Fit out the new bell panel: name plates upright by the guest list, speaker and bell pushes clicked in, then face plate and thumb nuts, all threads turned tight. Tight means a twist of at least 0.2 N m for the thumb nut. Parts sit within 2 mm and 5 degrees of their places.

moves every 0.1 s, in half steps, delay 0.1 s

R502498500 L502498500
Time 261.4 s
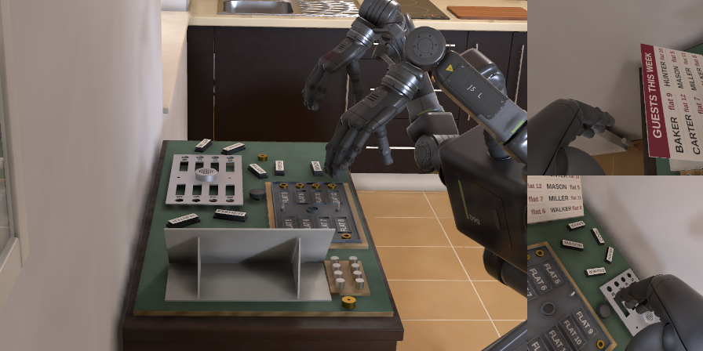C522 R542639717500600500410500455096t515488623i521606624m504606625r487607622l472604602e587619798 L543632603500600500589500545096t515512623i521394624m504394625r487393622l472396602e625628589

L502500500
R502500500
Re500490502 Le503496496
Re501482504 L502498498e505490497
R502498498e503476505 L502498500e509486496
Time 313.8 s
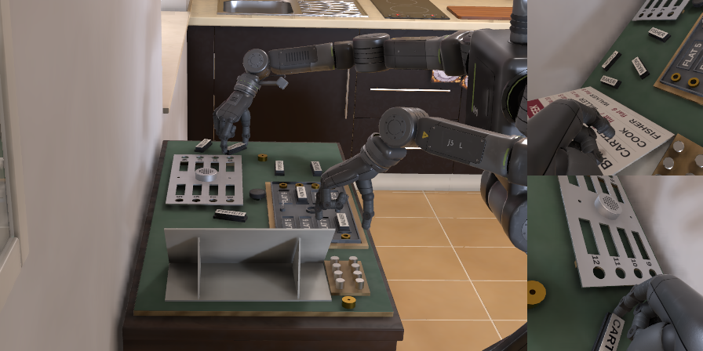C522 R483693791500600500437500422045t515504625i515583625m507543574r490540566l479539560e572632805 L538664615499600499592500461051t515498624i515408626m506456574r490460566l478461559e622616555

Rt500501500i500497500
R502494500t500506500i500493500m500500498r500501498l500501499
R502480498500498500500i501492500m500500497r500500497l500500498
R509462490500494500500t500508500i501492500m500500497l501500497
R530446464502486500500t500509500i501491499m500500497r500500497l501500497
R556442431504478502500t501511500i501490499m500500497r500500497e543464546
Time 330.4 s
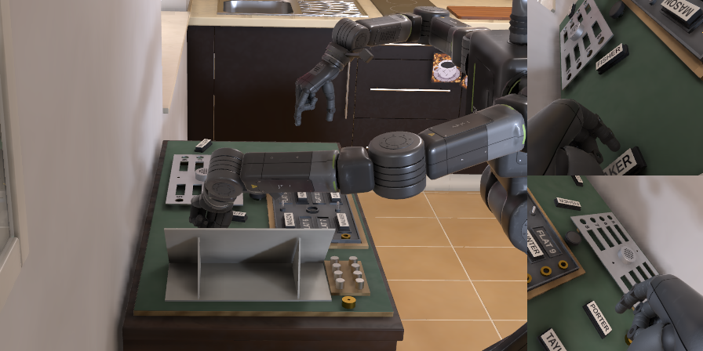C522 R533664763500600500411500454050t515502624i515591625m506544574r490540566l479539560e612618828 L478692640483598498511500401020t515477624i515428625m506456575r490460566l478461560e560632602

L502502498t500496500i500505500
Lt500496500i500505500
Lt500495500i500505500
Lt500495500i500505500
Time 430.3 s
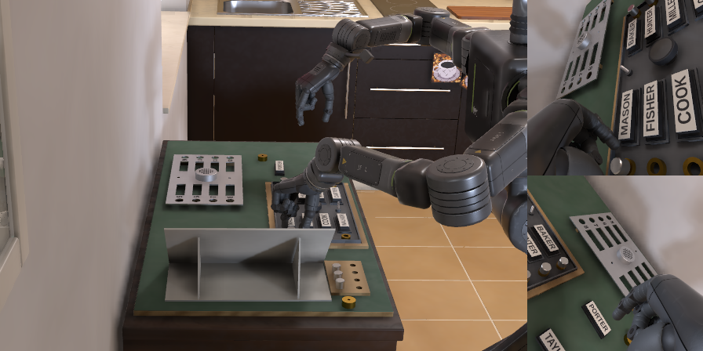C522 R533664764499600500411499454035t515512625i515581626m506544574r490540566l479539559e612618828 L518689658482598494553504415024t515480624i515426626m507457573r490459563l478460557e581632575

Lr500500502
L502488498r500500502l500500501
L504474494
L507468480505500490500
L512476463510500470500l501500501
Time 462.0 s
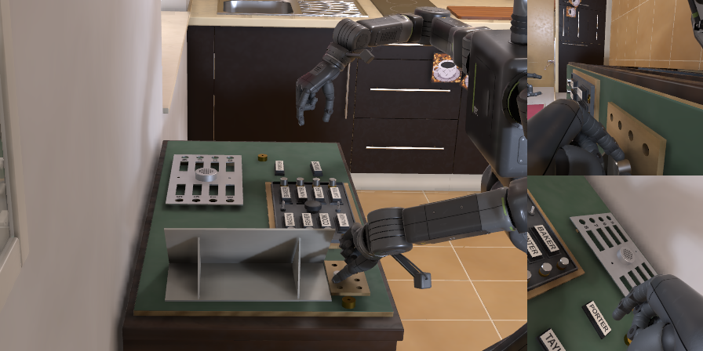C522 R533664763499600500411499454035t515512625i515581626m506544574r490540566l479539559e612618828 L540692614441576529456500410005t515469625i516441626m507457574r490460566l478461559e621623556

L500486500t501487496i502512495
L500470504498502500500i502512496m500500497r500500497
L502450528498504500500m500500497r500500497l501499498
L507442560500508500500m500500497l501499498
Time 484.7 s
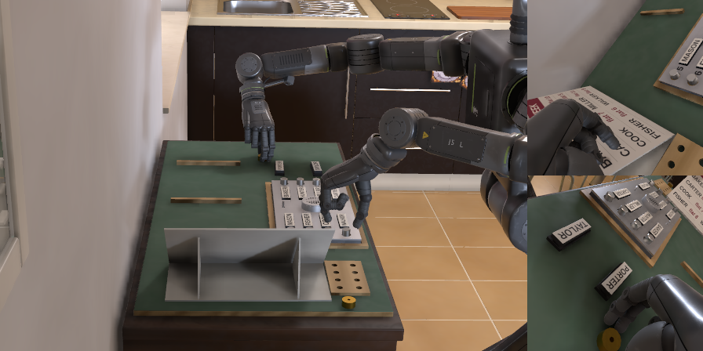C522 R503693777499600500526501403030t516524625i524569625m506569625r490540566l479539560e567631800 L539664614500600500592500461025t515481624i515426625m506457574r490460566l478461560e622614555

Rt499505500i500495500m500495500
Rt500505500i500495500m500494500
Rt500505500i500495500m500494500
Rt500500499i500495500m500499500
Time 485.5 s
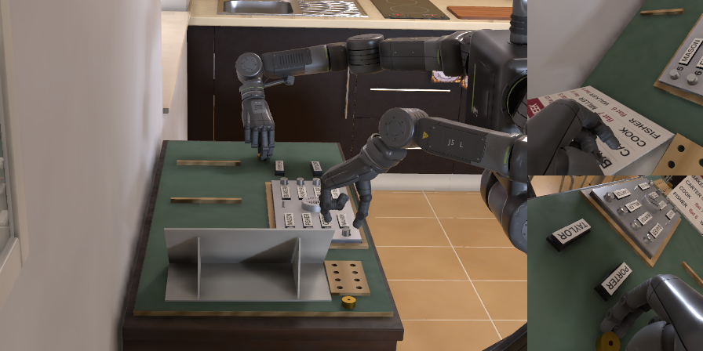C522 R503692777500600500526501403018t515528624i524560626m507562626r490540566l479539560e567631800 L539664614500600500592500461025t515481624i515426625m506457574r490460566l478461560e622614555

R504436472500498500500t501511498i499497499l501500497
R509422444i500496498m500493497r500500497
R513432409r500500497l501501498e502470506
R519460383l500500498e494482496
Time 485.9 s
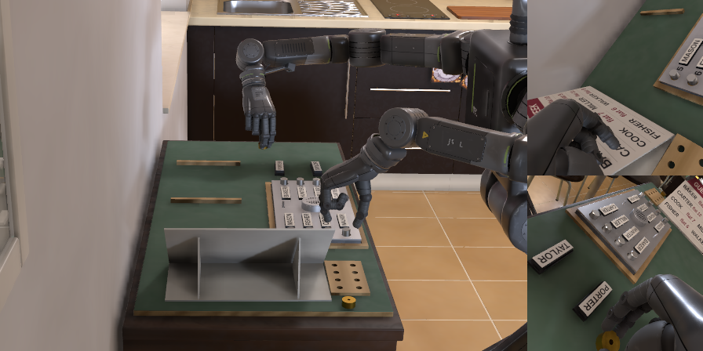C522 R503681770499600501527501404017t515530625i524560625m506562626r490540562l479539556e568628802 L539664614500600500592500461025t515481624i515426625m506457574r490460566l478461560e622614555

R521484367498498500500t500511497r500500497l500500498e485496483
R520494365m500493497l500500498e477504473
R520500365t500512497r500501497l500501498e472506464
R520498363500498500500t500513497i499496499m500492497l500501498e469504454
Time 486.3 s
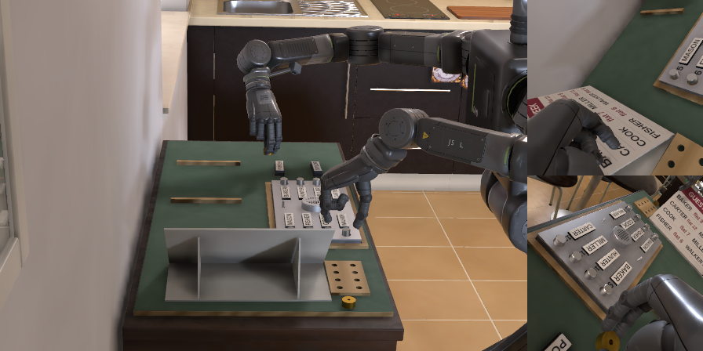C522 R506678744500600500528501404017t515530625i524560625m507562626r491540559l479540554e566626800 L539664614500600500592500461025t515481624i515426625m506457574r490460566l478461560e622614555

R522498365r499501498l500501498e465502446
R522498365t501513496m499491496r499501498e463500440
R520498365498500500500l500501499e466504434
R519500367r500501499l500501499e464504426
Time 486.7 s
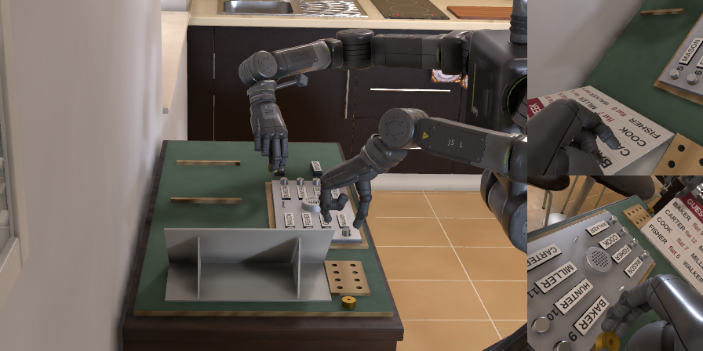C522 R509678717500600501529501404016t515530625i524560625m506562626r490542557l478541552e559626789 L539664614500600500592500461025t515481624i515426625m506457574r490460566l478461560e622614555

R519504375498498500500e468504422
R518514387e474508424
R512520421
R508526456
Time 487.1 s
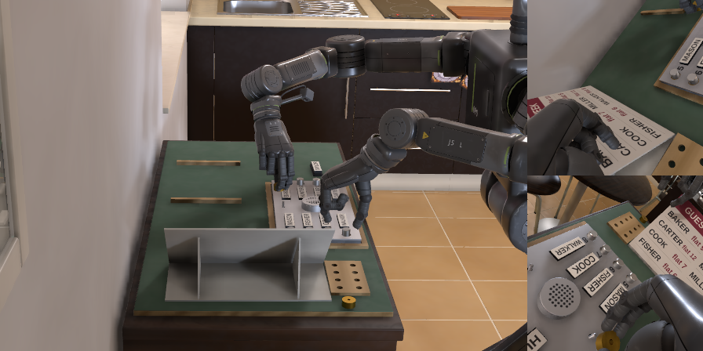C522 R512680692500600501530500404016t516530624i524560625m506562626r490542556l478542551e552627774 L539664614500600500592500461025t515481624i515426625m506457574r490460566l478461560e622614555

R503522486
R502514496
R500504502
R502500502500500502500
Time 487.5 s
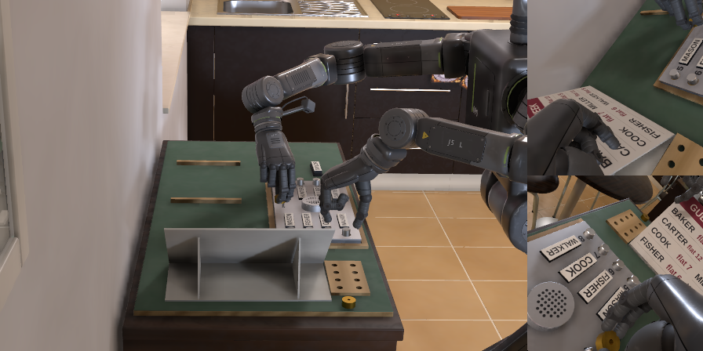C522 R512684688500600500529500404016t516530624i524560625m506562626r490542556l478542551e551630770 L539664614500600500592500461025t515481624i515426625m506457574r490460566l478461560e622614555

Rt499513497r500501500
hold
hold
hold
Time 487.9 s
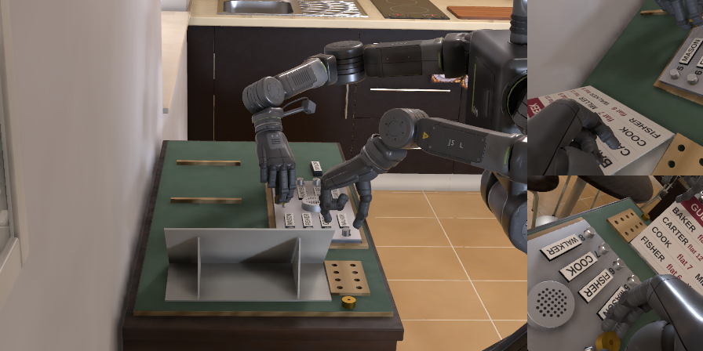C522 R512684688500600500529501404016t515530625i524560625m506562626r490543556l478542551e551630770 L539664614500600500592500461025t515481624i515426625m506457574r490460566l478461560e622614555

hold
R502496504
hold
hold
hold
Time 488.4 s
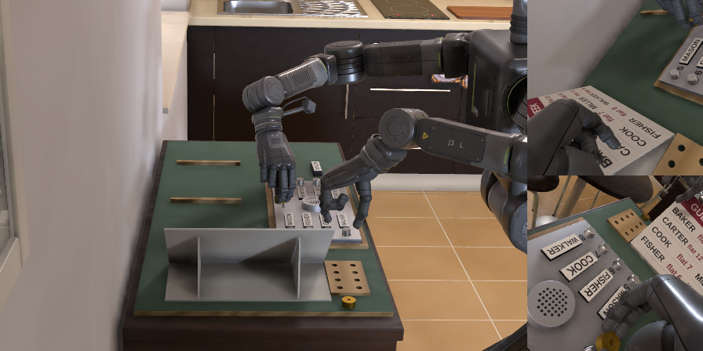C522 R512684689500600500529500404016t515530625i524560625m506562626r490543556l478542551e551630770 L539664614500600500592500461025t515481624i515426625m506457574r490460566l478461560e622614555

R502498502
R506498506500500504500
R507498510500500506500
R509498513498500508500
R509498513498500508500
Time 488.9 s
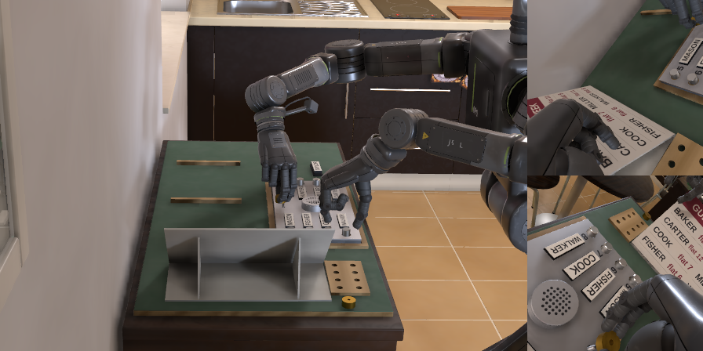C522 R513684690497600500529501404016t515530625i524560625m506562626r490543556l478542551e551629772 L539664614500600500592500461025t515481624i515426625m506457574r490460566l478461560e622614555

R509500513
R509500511
R506502508
R504506504
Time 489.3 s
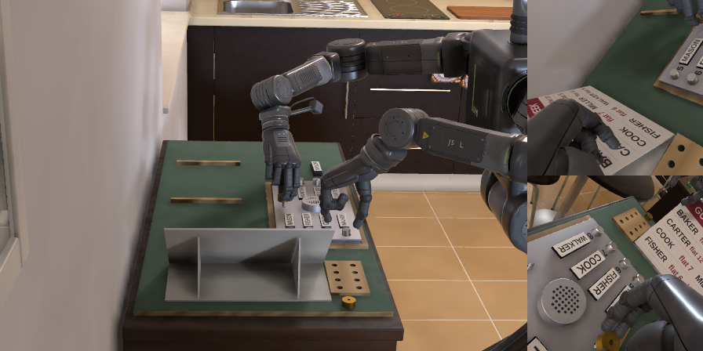C522 R514684692494600500529501404016t515530625i524560625m506562626r490543556l478542551e553629776 L539664614500600500592500461025t515481624i515426625m506457574r490460566l478461560e622614555

R502508502
R502510502
R502510502
R502510502
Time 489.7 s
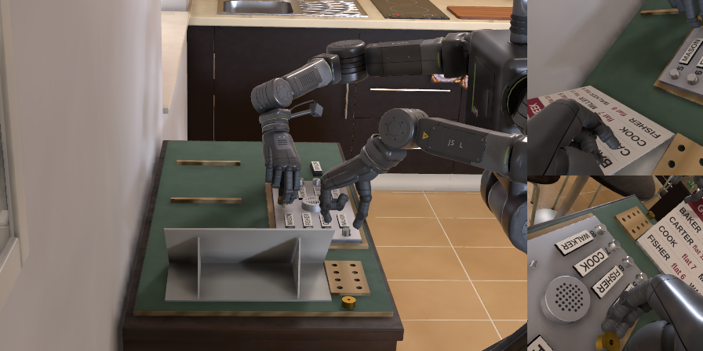C522 R515686692494600500529501404016t515530625i524560625m506562626r490543556l478542551e553630776 L539664614500600500592500461025t515481624i515426625m506457574r490460566l478461560e622614555

R502508500500500502500
hold
hold
hold
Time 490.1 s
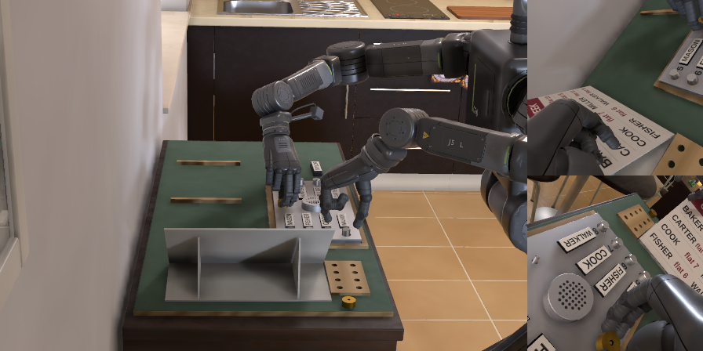C522 R515688692494600500529502404016t515529625i524559625m506561626r490543556l478542551e553631776 L539664614500600500592500461025t515481624i515426625m506457574r490460566l478461560e622614555

Rt500511497i499498500m500493497
Rt500504499i500499500m500497499
Rt500499500i500501500m500501500
Rt500499500
Rt500499500i500502500m500502500
Rt500499500i500503500m500503500
Rm500502500
Rt500499500
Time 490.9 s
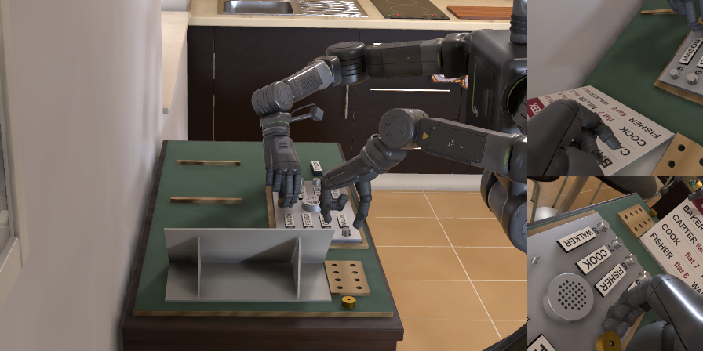C522 R515688692494600500529502404021t515526625i524561625m506564626r490543556l478542551e553632776 L539664614500600500592500461025t515481624i515426625m506457574r490460566l478461560e622614555

hold
R502500494500500494500
R505502486501500488500
R515502489501500488500e495500484
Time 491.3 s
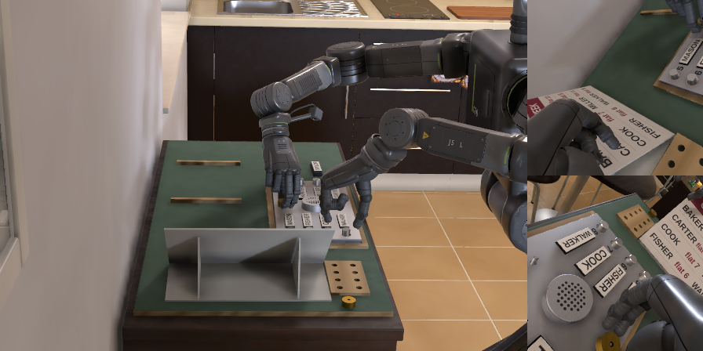C522 R515688691496600500529501404025t515524625i524563625m506565626r490543556l478542551e553632775 L539664614500600500592500461025t515481624i515426625m506457574r490460566l478461560e622614555

R524500499t500503499e502496506
R527498516t500506499e507496524
R519498527t500507499e510498531
R500498532r500500501l500500501
